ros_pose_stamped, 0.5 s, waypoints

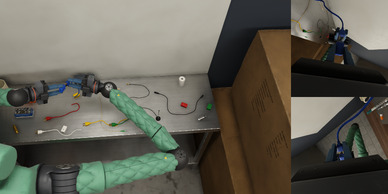R 617 -206 337, 18 98 12, -38 19 -90, 20. L 556 -168 370, 44 -82 -35, 38 -18 91, 24. Camera -291 -546 1624, 53 -4 -85, -4 -100 2
right_pose: {position: {x: 0.6169, y: -0.2058, z: 0.3369}, orientation: {x: -0.632, y: 0.196, z: 0.091, w: 0.744}}
right_gripper: {position: 0.0201}
left_pose: {position: {x: 0.5558, y: -0.1682, z: 0.3700}, orientation: {x: 0.766, y: 0.300, z: 0.069, w: 0.564}}
left_gripper: {position: 0.0242}

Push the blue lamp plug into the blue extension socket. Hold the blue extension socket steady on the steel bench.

right_pose: {position: {x: 0.6111, y: -0.2007, z: 0.3408}, orientation: {x: -0.630, y: 0.152, z: 0.116, w: 0.752}}
right_gripper: {position: 0.0001}
left_pose: {position: {x: 0.5556, y: -0.1686, z: 0.3706}, orientation: {x: 0.766, y: 0.299, z: 0.069, w: 0.564}}
left_gripper: {position: 0.0001}
